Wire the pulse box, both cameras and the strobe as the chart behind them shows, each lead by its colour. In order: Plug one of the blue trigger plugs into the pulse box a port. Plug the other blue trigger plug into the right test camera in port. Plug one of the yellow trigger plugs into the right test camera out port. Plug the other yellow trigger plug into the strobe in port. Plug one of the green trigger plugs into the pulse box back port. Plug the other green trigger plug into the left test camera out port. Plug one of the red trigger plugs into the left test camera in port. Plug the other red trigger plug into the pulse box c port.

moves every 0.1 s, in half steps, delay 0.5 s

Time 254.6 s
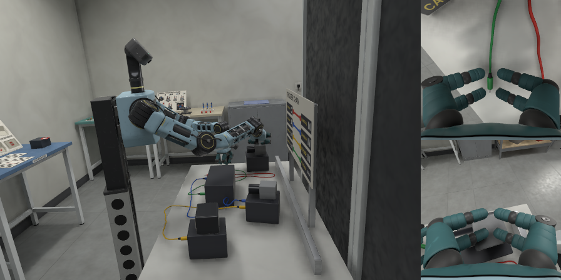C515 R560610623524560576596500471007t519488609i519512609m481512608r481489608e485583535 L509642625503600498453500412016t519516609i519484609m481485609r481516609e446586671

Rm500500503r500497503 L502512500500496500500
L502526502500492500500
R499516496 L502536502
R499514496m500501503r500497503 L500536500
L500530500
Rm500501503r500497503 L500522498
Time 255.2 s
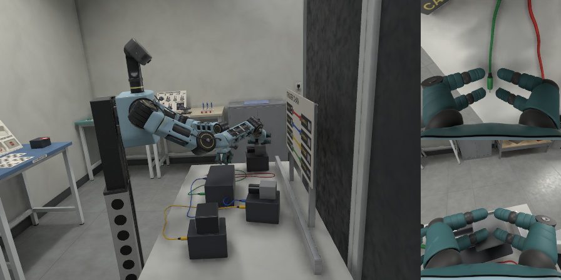C515 R560610623524560576596500471007t519488609i519512609m481512608r481489608e486583536 L509642625503600498453500412016t519516609i519484609m481485609r481516609e446586671

R496512498 L500512498
Rr500497504
Rm500502503
hold
Rm500502503
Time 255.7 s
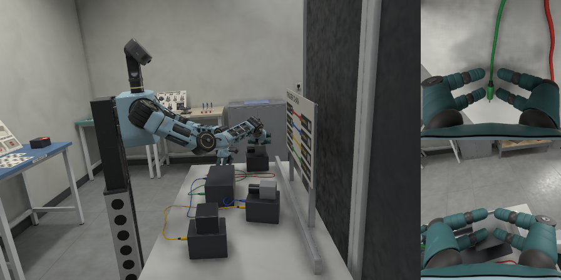C515 R560610623524560576596500471007t519488609i519512609m481511608r481488608e486583535 L509649625503600498456500410016t519516609i519484609m481485609r481516609e445588669

Lm500499501
Rm500503503r500496503
R498514498 L500502500r500501501
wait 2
Lt500495500i500505500m500504501r500495501
Lm500505500r500495500
Rr500495503 Lt500495500i500505500r500495500
L500504500t500495500i500505500m500501500r500499500
Rm500504503 Lt500495500i500505500m500499500r500501500
Lt500495500i500505500
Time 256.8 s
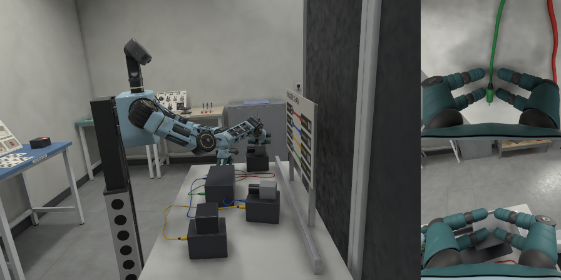C515 R560610623524560576596500471007t519488609i519512609m481511609r481489609e486583535 L509650625503600498456500410016t519516609i519484609m481485609r481516609e445589669

Lt500495499i500505499
Lt500494499i500506499
Lt500498499i500504499
Lt500498498i500504497m500503499r500497499
Rr500495503 Lt500496497i500506496m500505498r500495498
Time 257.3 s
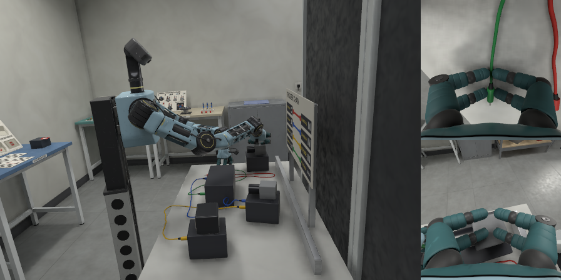C515 R560610623524560576596500471007t519488609i519512609m481511609r481488609e486583535 L509650625503600498456500410001t519509609i519491609m481488609r481512609e445589669

L500504500t500496497i500506496
Lm500504498r500496498
Rm500505503
L500502500
L500496500
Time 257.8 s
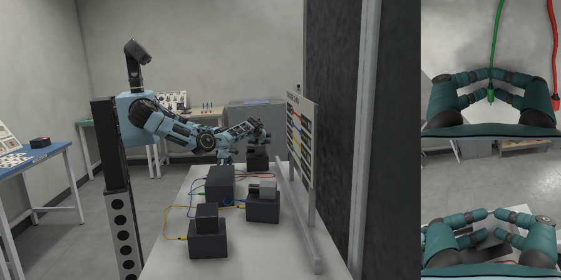C515 R560610623524560576596500471007t519488609i519512609m481512609r481488609e486583535 L509650625503600498456500410000t519507610i519493610m481487609r481513609e445589669

Rr500495504 L500490500
L502474496500504500500
L505462495502510500500
L505460489502528500500
L506466485502548500500
L504472480502568500500
Rr500494504 L505478478504578502500
L505482478504582502500e525474493
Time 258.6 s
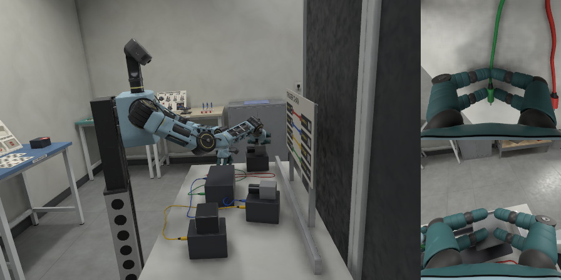C515 R559610623523560576596500471007t519488609i519512609m481512609r481488609e486583535 L509648625503600498456500410000t519506610i519493610m481488609r481511609e445588669

L505488478503584504500
Rr500494505 L504490482502584502500
L502492482502584502500
L502494484500584502500
L502496484500584502500
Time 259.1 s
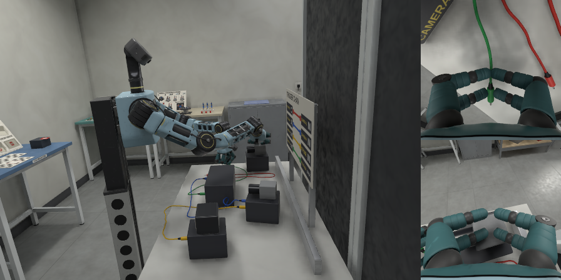C515 R559610623523560576596500471007t519488609i519512609m481512609r481488609e485583535 L511641622503600499427501432000t519506610i519493610m481488609r481511609e449585669

L503496488500586502500
L503496490502586502500
Rm500505504 L505498493502584500500
L505498493504584501500
L505500495506584503500e519478490
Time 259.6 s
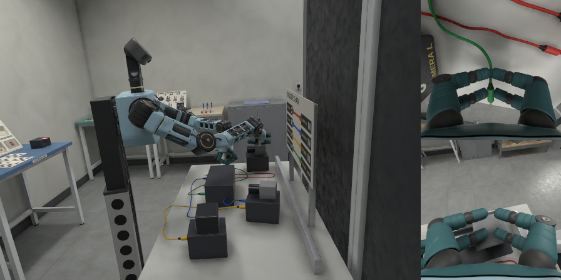C515 R560610623523560576596500471007t519488609i519512609m481512609r481488609e485583535 L511639618501600500401501488000t519506610i519493610m481488609r481511609e453580668

L507500495508584503500
L510502497511584505500
L512502498513584506500
L514500500513584508500
L518500500513582510500
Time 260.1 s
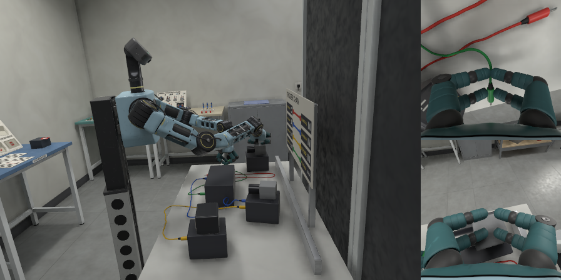C515 R560610623523560576596500471007t519488609i519512609m481512609r481488609e485583535 L512638616500600501413500550000t519506610i519493610m481488609r481511609e456577666

L520502501511576509500
L522502501509566509500
L526504499507546507500
L529506498503528504500
L521506497
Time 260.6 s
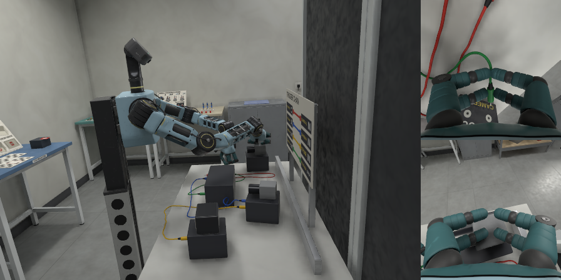C515 R560610623523560576596500471007t519488609i519512609m481512609r481488609e485583535 L514639615499600509460491591000t519506610i519493610m481488609r481511609e460573663

L512504498
hold
Rr500495505 L500500500500500498500
hold
hold
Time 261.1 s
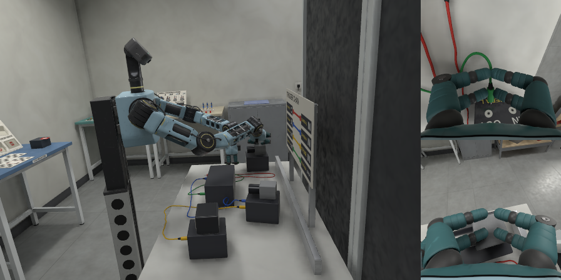C515 R560610623523560576596500471007t519488609i519512609m481512609r481488609e485583535 L519639616498599516503484599000t519506610i519493610m481488609r481511609e464571656

hold
hold
Rr500494505 L510498499500504500500
L520496499500508498500
L524496499
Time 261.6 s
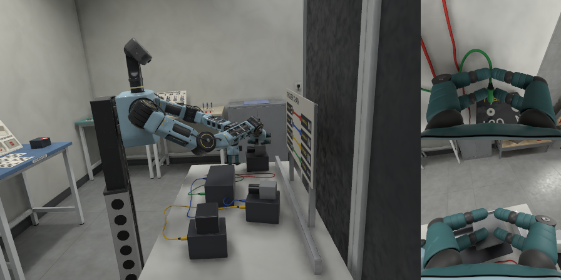C515 R559610623523560576596500471007t519488609i519512609m481512609r481488609e485583535 L521640615499599516505484599000t519506610i519493610m481488609r481511609e464571655

L522498501
L518500500
L516500498
hold
Rr500494504
hold
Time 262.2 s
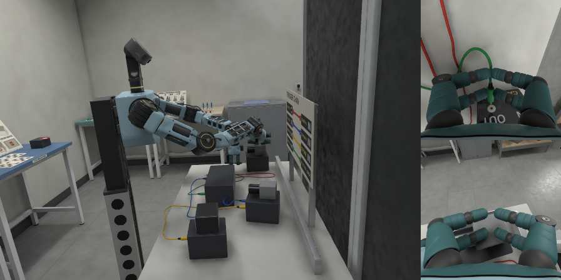C515 R559610623523560576596500471007t519488609i519512609m481512609r481488609e485583535 L523639615500599516508484598000t519506610i519493610m481488609r481511608e465570653

Rm500504503
hold
Lt500495496i500507495m500505497r500495497
L502500500t500492493i500512490m500510493r500490493
L506500501t500488489i500517484m500515487r500485487
